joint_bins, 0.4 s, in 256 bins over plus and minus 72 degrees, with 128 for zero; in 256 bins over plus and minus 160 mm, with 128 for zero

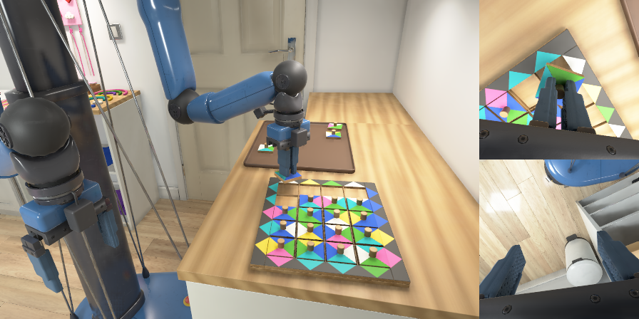R joints 8 -26 140 0 -114 -8, 258 -239 84, 0 0 -100, 0 100 0, 94. L joints -2 2 113 0 -114 -25, 432 204 66, 0 0 -100, 45 89 0, 12. Torso joints 691. Base. Camera 672 -436 430, -46 77 -44, 87 48 -5

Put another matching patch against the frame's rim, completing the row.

128 128 128 128 128 128 255 117 133 122 128 129 93 18 128 128 128 128
